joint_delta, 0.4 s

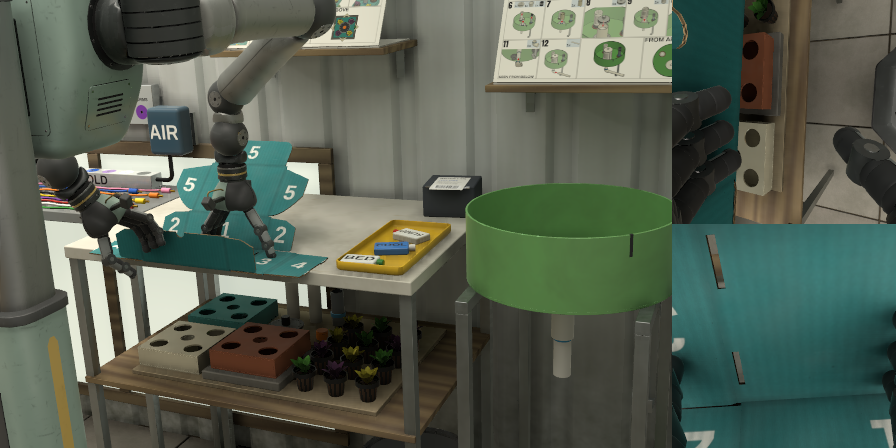R joints 92 13 -126 97 -54 -2 83, 467 -61 837, 0 0 -100, 0 100 0, 126, tips 0 -76 145, 23 74 146, 0 74 147, -23 74 146. L joints 40 57 -98 137 -9 -55 103, 313 70 856, 39 -41 -82, -90 1 -43, 64, tips 0 42 145, 23 -41 146, 0 -40 146, -23 -36 146. Torso joints 800. Base. Camera -975 -1035 1371, 85 44 -28, 44 -89 -6

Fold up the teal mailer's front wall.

R492494494492501499495492t500505502i500496501m500497501r500496501 L555480539453360554628516t500508499i500493500m500492500r500479499 B500500500
